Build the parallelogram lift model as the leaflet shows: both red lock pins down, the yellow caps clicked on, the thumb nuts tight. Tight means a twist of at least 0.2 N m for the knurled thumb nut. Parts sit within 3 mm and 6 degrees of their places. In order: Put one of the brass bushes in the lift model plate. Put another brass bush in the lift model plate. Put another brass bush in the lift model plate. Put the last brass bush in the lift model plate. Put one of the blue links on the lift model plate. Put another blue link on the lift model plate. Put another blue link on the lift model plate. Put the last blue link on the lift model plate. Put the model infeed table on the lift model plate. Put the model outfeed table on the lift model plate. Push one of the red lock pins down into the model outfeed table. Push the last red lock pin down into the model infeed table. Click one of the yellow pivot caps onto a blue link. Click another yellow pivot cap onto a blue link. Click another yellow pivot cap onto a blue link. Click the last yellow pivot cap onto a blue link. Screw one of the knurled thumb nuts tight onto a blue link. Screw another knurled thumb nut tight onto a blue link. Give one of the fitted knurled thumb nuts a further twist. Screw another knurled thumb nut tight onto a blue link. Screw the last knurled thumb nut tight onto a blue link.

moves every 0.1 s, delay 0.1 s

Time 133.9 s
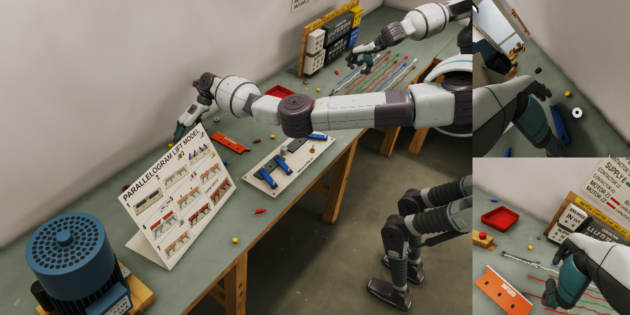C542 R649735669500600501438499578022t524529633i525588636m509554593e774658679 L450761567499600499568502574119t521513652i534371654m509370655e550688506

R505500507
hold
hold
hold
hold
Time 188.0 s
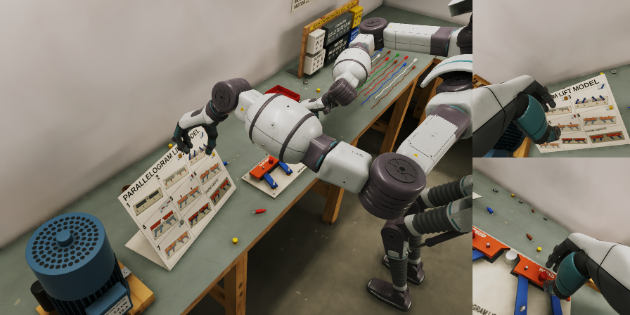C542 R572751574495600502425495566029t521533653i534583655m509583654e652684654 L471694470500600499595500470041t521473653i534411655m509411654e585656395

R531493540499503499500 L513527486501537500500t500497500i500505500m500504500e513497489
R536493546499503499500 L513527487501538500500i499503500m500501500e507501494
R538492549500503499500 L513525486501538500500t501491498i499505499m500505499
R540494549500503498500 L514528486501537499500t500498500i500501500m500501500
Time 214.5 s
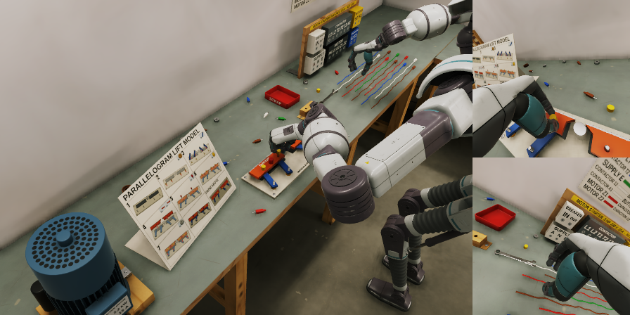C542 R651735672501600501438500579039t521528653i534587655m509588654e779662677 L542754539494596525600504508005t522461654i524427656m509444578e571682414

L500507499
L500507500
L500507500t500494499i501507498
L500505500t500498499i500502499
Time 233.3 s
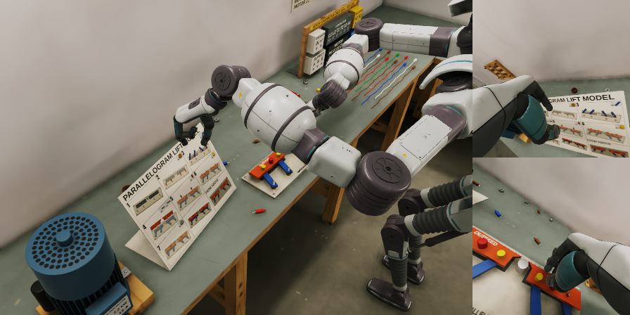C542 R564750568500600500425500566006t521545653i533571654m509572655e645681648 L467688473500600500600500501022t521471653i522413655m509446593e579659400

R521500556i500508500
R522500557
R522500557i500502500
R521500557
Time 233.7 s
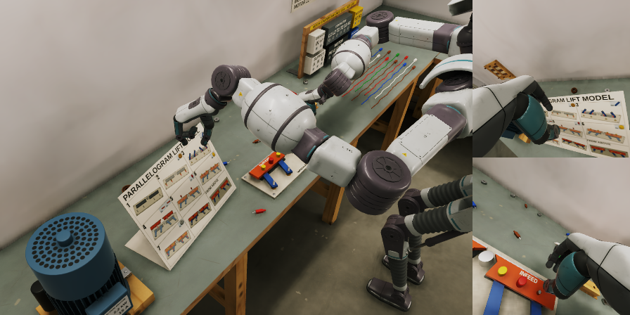C542 R572751591500600500424500566028t521534653i534582654m509583655e663678664 L467688474500600500600500501022t521471653i522413655m509446593e579659400

R521500557
R521500558
R522501558
R522501557
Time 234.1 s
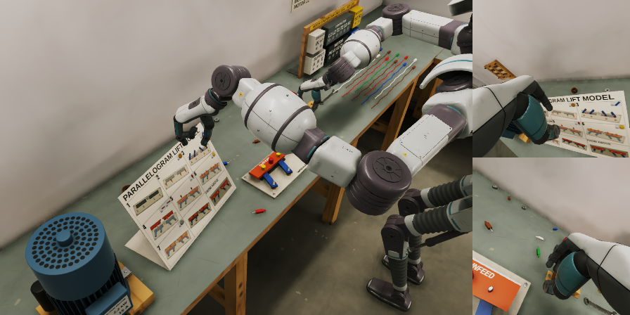C542 R581750615500600501424500565029t521533653i534583654m509583655e684675677 L467688474500600500600500501022t521471653i522413655m509446593e579659400

R522500557
R521500558
R521500558
R521500557e548490509
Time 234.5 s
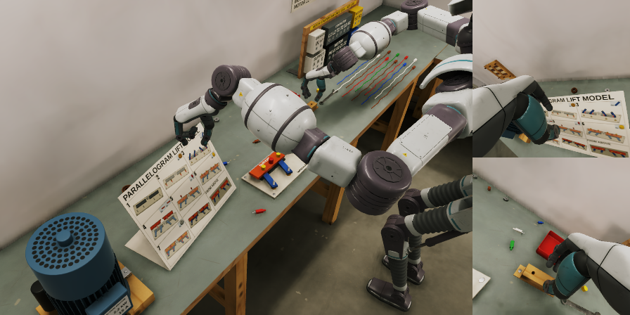C542 R591751639500600501424500565029t521533653i534583654m509583655e706672684 L467688474500600500600500501022t521471653i522413655m509446593e579659400

R522501557e547490507
R521502557e542493504
R521506555e538497502
R519509552e534498501
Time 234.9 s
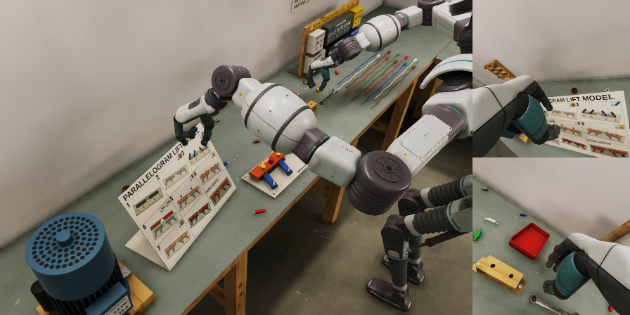C542 R600751663501600501424500565029t521533653i534583654m509583655e725668687 L467688474500600500600500501022t521471653i522413655m509446593e579659400

R515516541e524502500
R510519528e513506499
R505518514e505506499
R502514505e500506499
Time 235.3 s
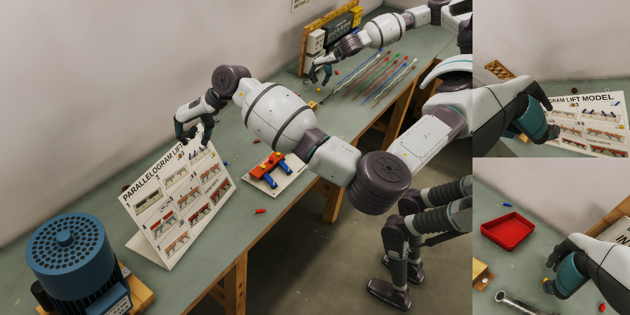C542 R607757680501600501424500565029t521533653i534583654m509583655e736669687 L467688474500600500600500501022t521471653i522413655m509446593e579659400

R500509501e499503500
R500506499
hold
hold
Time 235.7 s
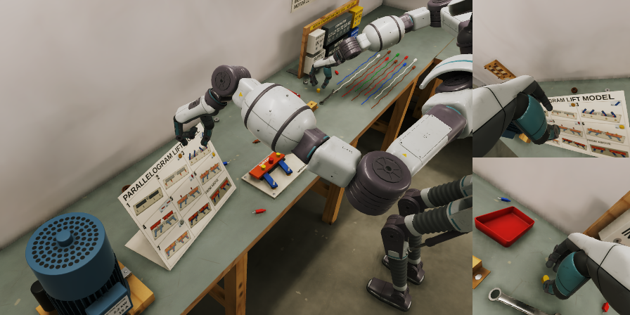C542 R607761682501600501424500565030t521533653i534583654m509583655e736670687 L467688474500600500600500501022t521471653i522413655m509446593e579659400

hold
hold
R500508501
R501515501
R501517501
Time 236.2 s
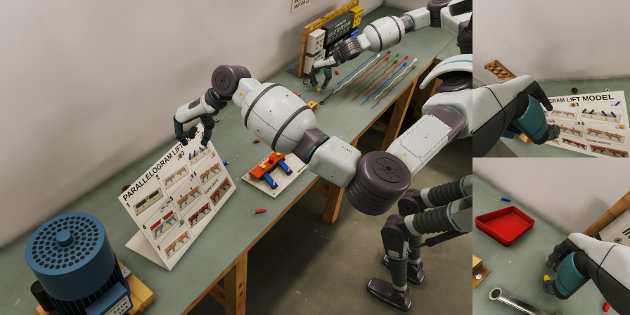C542 R607762682501600501424500565029t521533653i534583654m509583655e736671687 L467688473500600500600500501022t521471653i522413655m509446593e579659400

R500514501
R500510501
R500507500
hold
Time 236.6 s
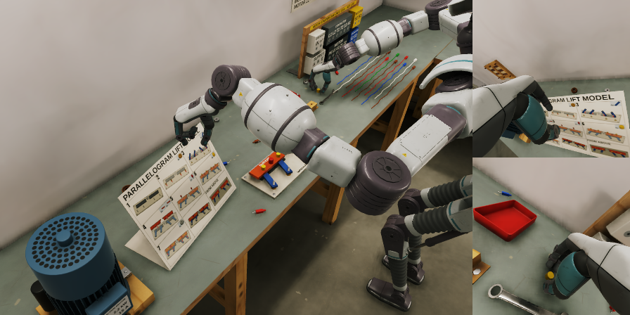C542 R608768682501600501424500565030t521533653i534583654m509583655e735674686 L467688474500600500600500501022t521471653i522413655m509446593e579659400

hold
Rt501502500i500499500m500498500
Rt501505500i500496500m500495500
hold
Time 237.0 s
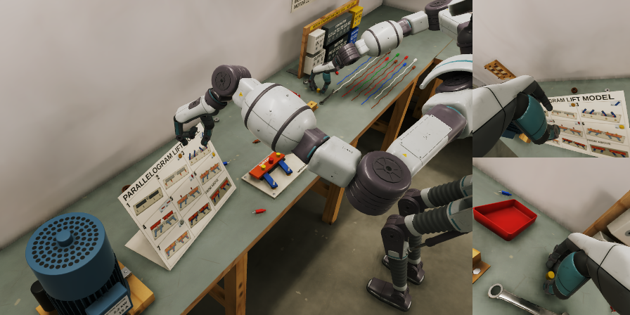C542 R607769682501600501424500565029t521533653i534583654m509582655e734674686 L467688474500600500600500501022t521471653i522413655m509446593e579659400

Rt500505500i500496500m500495500
R500503500t500505500i500496500m500495500
Rt500505500i500496500m500495500
Rt500506500i500496500m500495500
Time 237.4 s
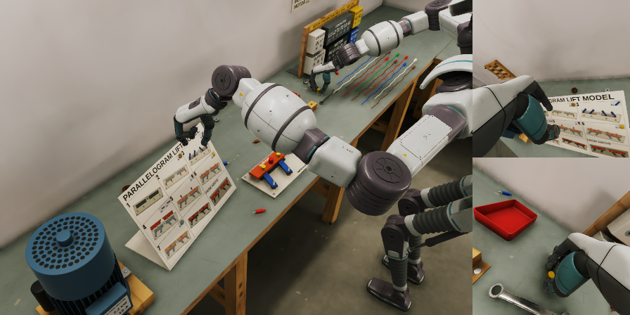C542 R608769682501600501424500565020t521536654i534577654m509575655e734674686 L467688473500600500600500501022t521471653i522413655m509446593e579659400

R500503501t501507499i500496500m500495500
Rt501508499i500496500m500495500
Rt501508499i500495500m500494500
Rt500502499i500495500m500500499
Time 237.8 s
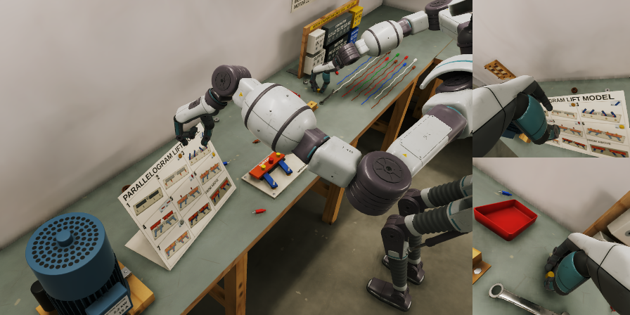C542 R608769682501600501424500565011t521540654i534572655m509571655e734674686 L467688473500600500600500501022t521471653i522413655m509446593e579659400

Ri500495500
Rt500507498i500499499m500496498
Rt501514497i499497498m499492498
Rt502520495i498495498m499490497
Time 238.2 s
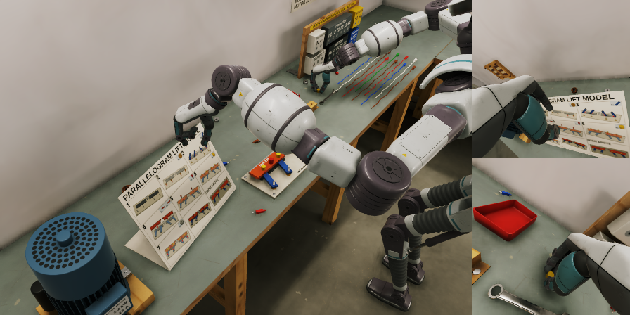C542 R607769682501600501424500565009t521540653i534569655m509570654e734674686 L467688473500600500600500501022t521471653i522413655m509446593e579659400

Rt502522494i498493498m499490496
Ri498492497
Rt502519494
hold
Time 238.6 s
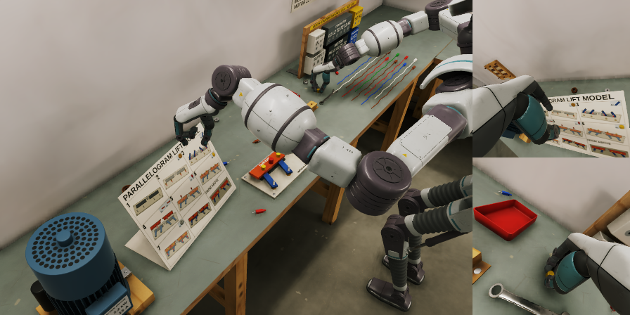C542 R608769682501600501424500565007t522543654i533570655m509569655e734674686 L467688473500600500600500501022t521471653i522413655m509446593e579659400

hold
R500494500
R500484499
R498470493501500501500
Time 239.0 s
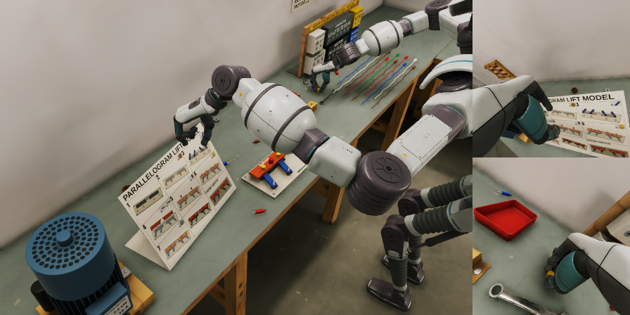C542 R607767682501600501424500565007t522543654i533570654m509569655e735674686 L467688474500600500600500501022t521471653i522413655m509446593e579659400

R495463483e498486501
R490464467e490486502
R487472454e478491501
R485484445500500500500e470499500
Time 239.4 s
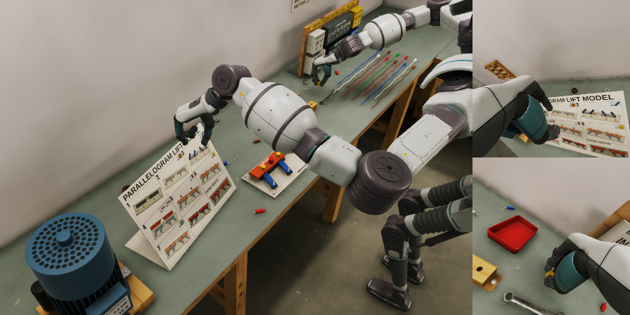C542 R605753672499600502424499565007t522543654i533570654m509569655e734669687 L468688473500600500600500501022t521471653i522413655m509446593e579658400

R482490442e463504498
R482497440501500500500e456508496
R482499439e452507494
R483501438e450508492
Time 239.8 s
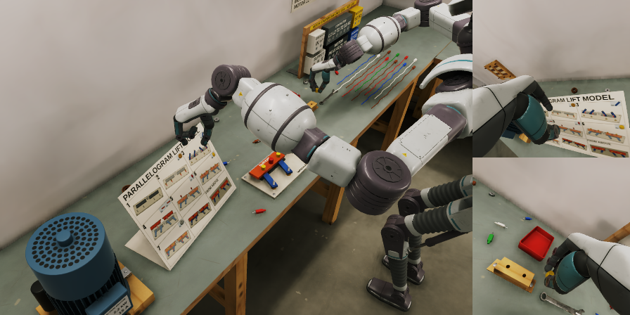C542 R598749651499600502425498566007t522543654i533570654m509569655e720670686 L467688474500600500600500501022t521471653i522413655m509446593e579659400

R482500438500499501500e449509489
R482501439e448510486
R483501439
R482500439
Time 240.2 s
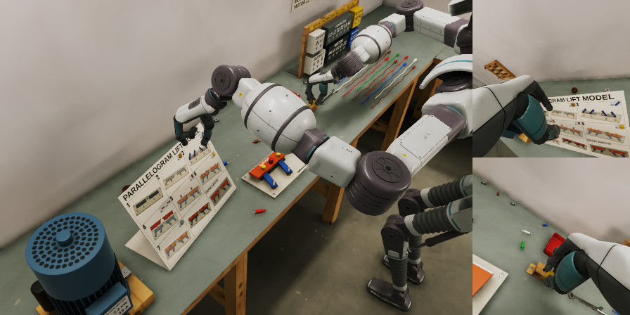C542 R590750622497600503424496565007t522543654i533570654m509569655e698674682 L467688474500600500600500501022t521471653i522413655m509446593e579659400

R483501439501500500500
R483501440501500501500t501519494
R483501442
R486501450
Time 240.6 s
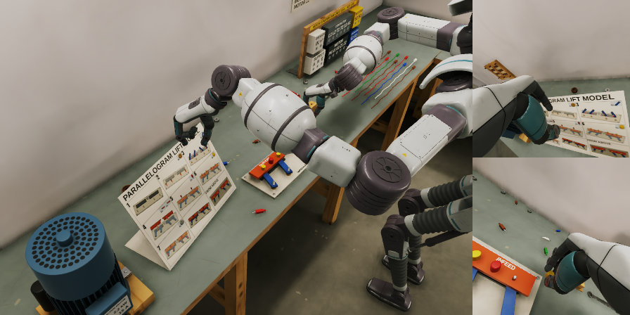C542 R582750597497600503424495565007t522543654i533570654m509569655e675679672 L467688474500600500600500501022t521471653i522413655m509446593e579659400

R489502460
R493504475
R496505486
R498505495
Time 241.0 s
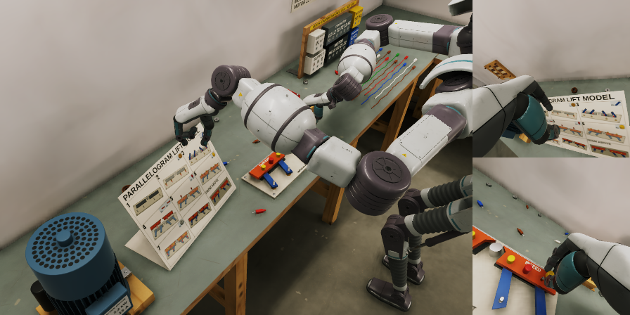C542 R578751582497600504424495565006t521543654i533570654m509569655e660683662 L467688473500600500600500501022t521471653i522413655m509446593e579659400

R499504499
hold
hold
hold
R500504500
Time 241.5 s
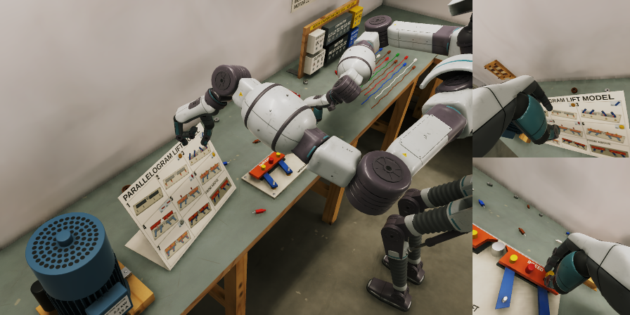C542 R577752582497600503424495565006t521543654i533570654m509569655e659684661 L467688474500600500600500501022t521471653i522413655m509446593e579659400

R501508500
R501508499
R500506499
R500505500
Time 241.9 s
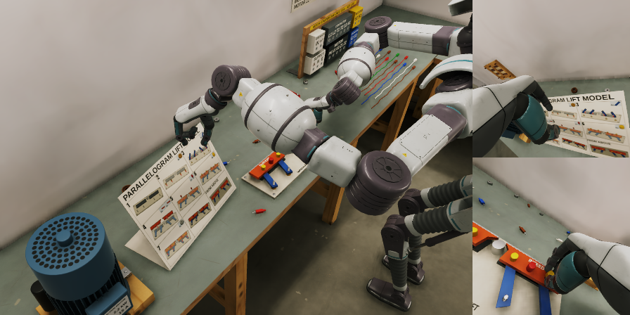C542 R578754581497600503424495565006t521543654i533570654m509569655e660685660 L467688474500600500600500501022t521471653i522413655m509446593e579659400

R500506500
R500506500
R500506500t500514496i499494498m500493497
Rt500505499i500498499m500497499
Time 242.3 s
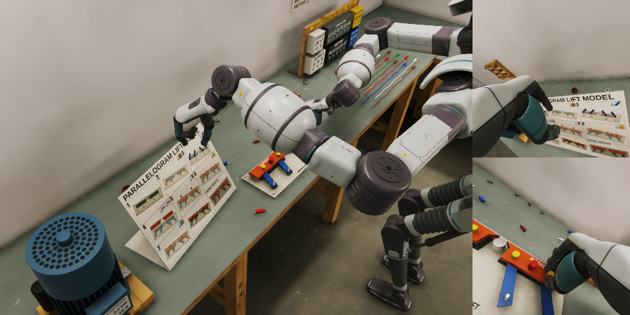C542 R578757581497600503424495565006t521543654i533570654m509569655e660686660 L467688473500600500600500501022t521471653i522413655m509446593e579659400

Rt500499500i500501500m500501500
hold
Rt500499500i500501500m500501500
Ri500501500
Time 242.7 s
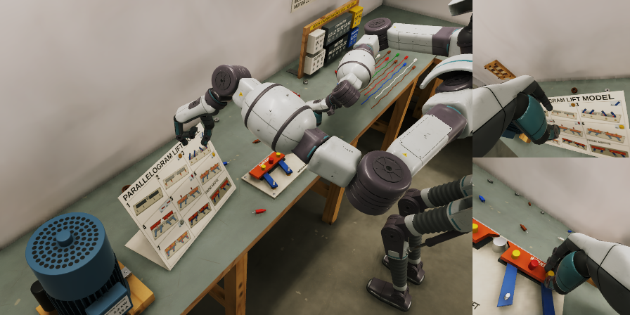C542 R578757581496600503424495565010t521541654i534572655m509571655e660686660 L467688474500600500600500501022t521471653i522413655m509446593e579659400

Rt500497500i500503500m500503500
Rt500496500i499504500m500505500
hold
Rt501500500i500501500m500504500
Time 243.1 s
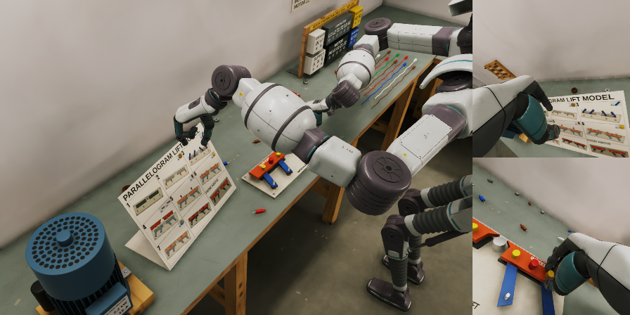C542 R578758581497600503424495565015t521538654i533574654m509572655e660687660 L467688474500600500600500501022t521471653i522413655m509446593e579659400

hold
Rt500501500
Rm500499500
hold
Rm500498500
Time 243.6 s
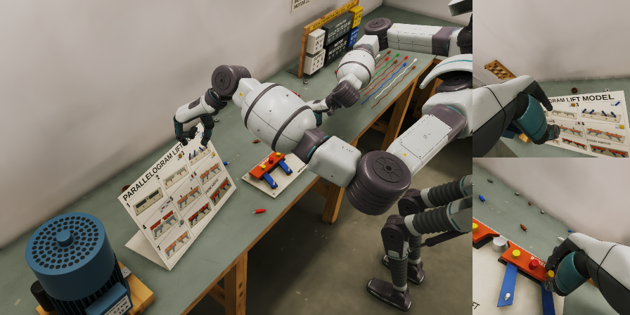C542 R578758581497600503424495565017t521538654i533575654m509575655e660687660 L467688474500600500600500501022t521471653i522413655m509446593e579659400

hold
R500497500
R500493500499500499500
R499490500498500497500t500501499m500502500
R499491499498500496500t500502499
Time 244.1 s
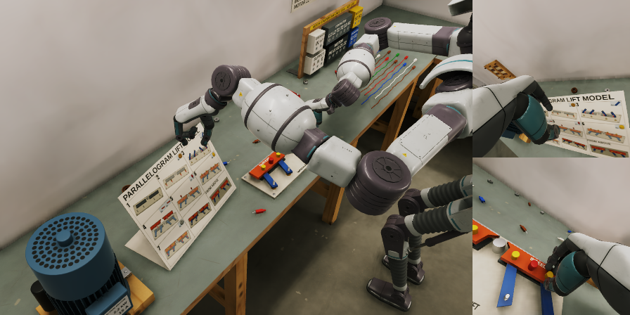C542 R577756581497600502424496565017t521538654i533575654m509574655e660686660 L467688474500600500600500501022t521471653i522413655m509446593e579659400

R499494499
Rt500501500
R500500500
Rt500501500i500499500m500498500
Rt500504500i500495500m500494500
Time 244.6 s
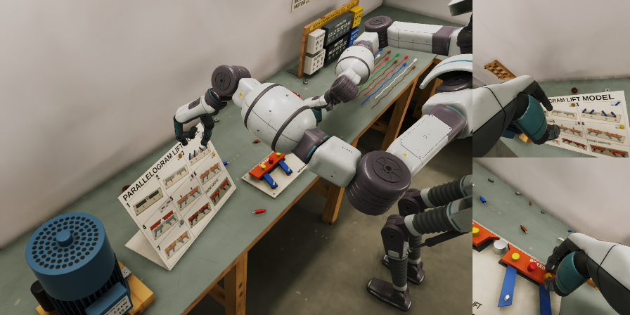C542 R577754581500600501424500565016t522540653i533575654m509576655e659684660 L467688474500600500600500501022t521471653i522413655m509446593e579659400

Rt500505500
Ri500495500m500494500
Rt500504500i500495500m500494500
Rt500504500i500495500m500499499
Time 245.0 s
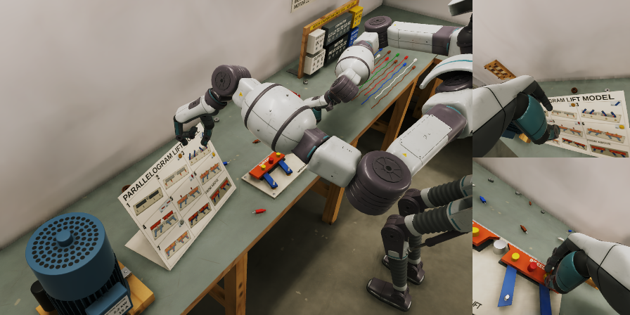C542 R577754581500600501424500565005t522544653i534570655m509570655e659684660 L467688474500600500600500501022t521471653i522413655m509446593e579659400

Rt500504500i500495500m500500499
Rt500504500
Ri500499500
R500502500t501511497i499494498m499494498
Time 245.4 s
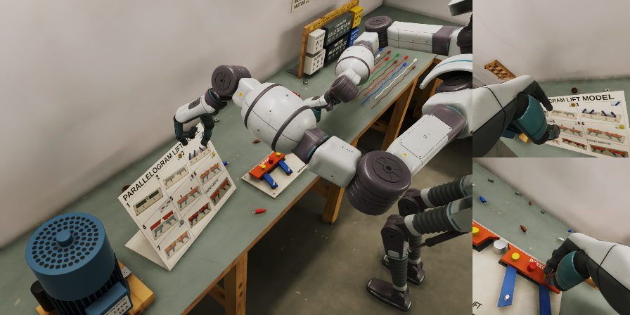C542 R577754581500600501424500565000t522549653i534565655m509569654e659684660 L467688474500600500600500501022t521471653i522413655m509446593e579659400

R500505500t502523491i497488495m499488495
R500507500t502519492i498490496m499489495
R500510500t502519491i497490495m499490495
R500512500t503523490i497488495m499488494
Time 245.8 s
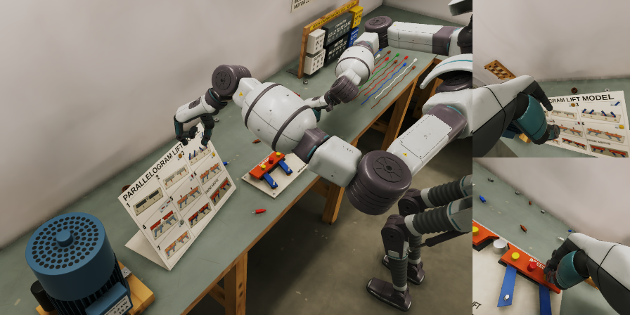C542 R577755581500600501424499565000t522553652i534563654m509566654e659685660 L468688474500600500600500501022t521471653i522413655m509446593e579659400

R500514500t503526488i496486494m499487493
R499515500t504530485i496484493m499485492
R499517500t505533482i495483491m499483490
Rt505535481i494482491m499482490
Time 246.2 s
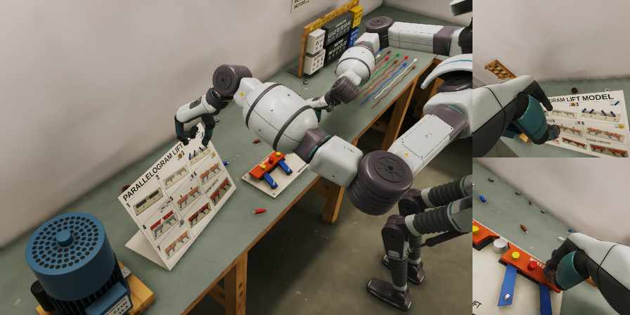C542 R578755581500600501424499565000t522554651i535562654m508565653e659685660 L468688473500600500600500501022t521471653i522413655m509446593e579659400

Rt506532483m500486492
Ri494486493m502488493
Rt506528485i494491495
hold
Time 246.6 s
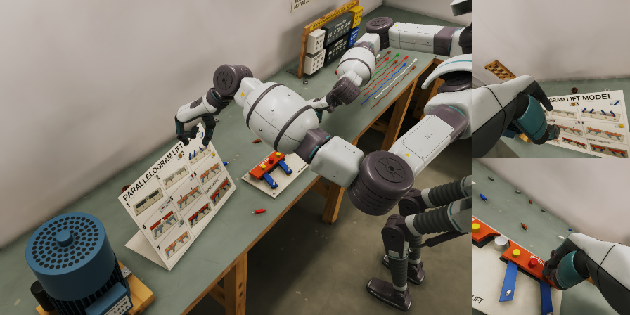C542 R579755581500600501424500565000t523560649i536557652m510563653e660685660 L469687473499600500600501501022t521471653i522413655m509446593e579659400

R493516501
hold
R493517503i494487493
hold
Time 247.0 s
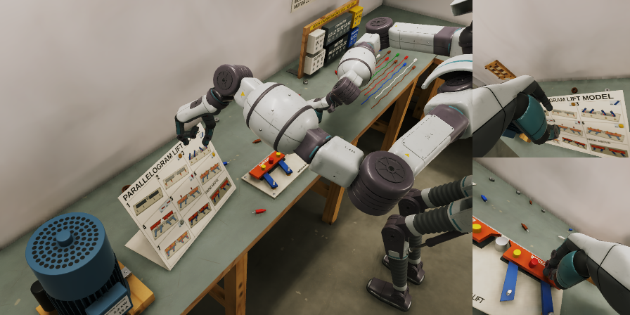C542 R579755580500600501424499565000t522561649i535559652m509564652e660686660 L468687473499600500600501501022t521471653i522413655m509446593e579659400

hold
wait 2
Lt500504501i501493501m499500505
Lt500517503i500480502m499498523
Lt500530502i507467501m497473550
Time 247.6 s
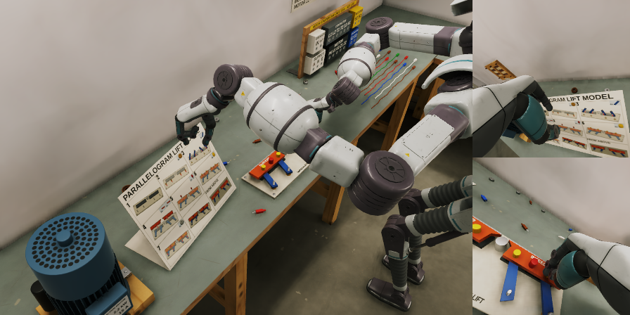C542 R579755580500600501424499565000t522561649i535559652m509563652e660686660 L468687473499600500600501501023t521472653i522412655m509446594e579659400

Lt501534499i507470499m500434554
Lt501526496i507478496m501435535
Ri495487494 Li506489497m503459510
Rt504526485i495488494m498486492 Lm502479500
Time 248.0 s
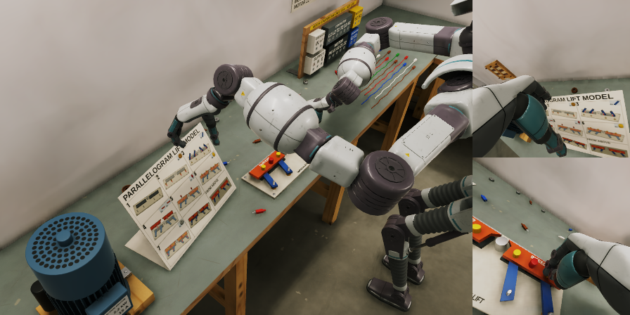C542 R579755580500600501424499565000t522561649i535559652m509563652e660686660 L468687473499600500600501501103t522507654i529377656m507391654e579659400

Rt503526484i495490495m497487492
Rt501526484m496487493
Rt503525485m498487493 Lm500497500
hold
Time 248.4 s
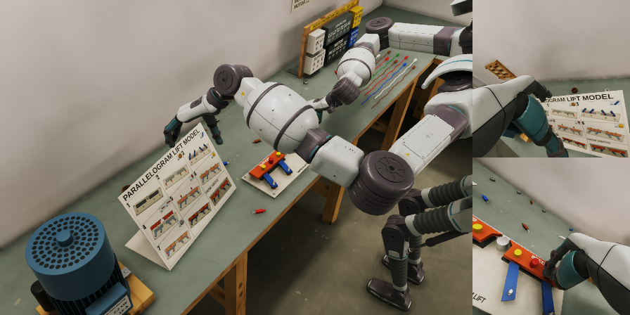C542 R579756579500600501424500565000t519562647i535555651m504561651e659686660 L468687473499600500600501501119t522513652i533372654m509371654e579659400

R494514506t506524487 L497503503t500495501i500501500m500502500
R494507506t505516492i497497498m503493496 L501506508t500491501i500505500m500506500
R494498506t503499501i499506502m503501500 L506510515500499499500t500489501i500507500m500509500
R495491507t501485505i501514503m504509503 L515514525500498499500t500489500i501507499m500510500
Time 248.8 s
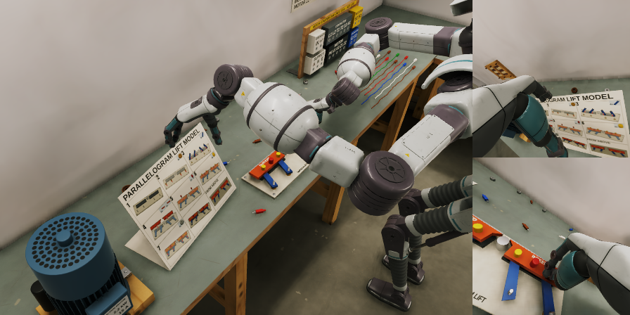C542 R579756580501600501424500565000t520562647i534555651m504560651e659686660 L469688474499600500600501501113t522509653i533377656m509372654e580659400

R498485509500501501500t500485505i502513504m502509504 L524516534500497500500t500489500m500510500
R506485517500502501500t500481505i502514504m501511504 L532519541499497500500t500489500i501505499m500511500
R517491526500503500500t499476505i503516504m500513503 L536521544499496500500t500489500i500507500m500511500e491505507
R526494539500505500500t498472505i503517503m500517503 L537521546500496500500t500489500i500509500m500511500
